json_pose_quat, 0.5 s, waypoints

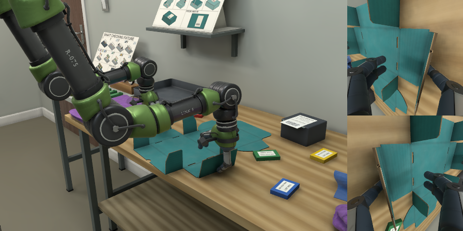R 565 -179 44, 3 57 -82, -3 82 57, 81, tips 0 -50 145, 12 48 147, -12 48 147. L 562 155 44, 4 -57 -82, 2 82 -57, 81, tips 0 50 145, 12 -48 146, -12 -48 146. Base. Camera -68 -1004 575, 48 80 -35, 85 -53 -4
{"right": {"position": [0.565, -0.179, 0.044], "rotation": [0.016, -0.009, 0.955, 0.296], "gripper": 0.081, "thumb": [0.000, -0.050, 0.145], "index": [0.012, 0.048, 0.147], "middle": [-0.012, 0.048, 0.147]}, "left": {"position": [0.562, 0.155, 0.044], "rotation": [0.020, 0.004, 0.955, -0.297], "gripper": 0.081, "thumb": [0.000, 0.050, 0.145], "index": [0.012, -0.048, 0.146], "middle": [-0.012, -0.048, 0.146]}, "base": [0.000, 0.000, 0.000]}

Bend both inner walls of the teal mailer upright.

{"right": {"position": [0.563, -0.165, 0.076], "rotation": [0.034, -0.013, 0.949, 0.313], "gripper": 0.068, "thumb": [0.000, -0.048, 0.145], "index": [0.012, 0.047, 0.147], "middle": [-0.012, 0.047, 0.147]}, "left": {"position": [0.560, 0.140, 0.076], "rotation": [0.037, 0.009, 0.948, -0.315], "gripper": 0.069, "thumb": [0.000, 0.048, 0.146]}}
